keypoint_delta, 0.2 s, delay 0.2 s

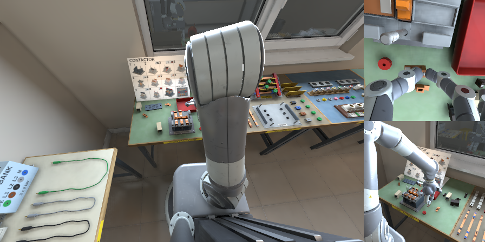R 116 647 489, -1 100 6, -18 -6 98, 3, tips 0 -15 175, 30 115 165, 0 11 178, -30 115 165. Base. Head -3 56. Camera 702, 0 83 56, 100 0 0

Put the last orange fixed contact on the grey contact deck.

R463414502500500504502501495t500508497i500487509m500486494r500487509 B500500500
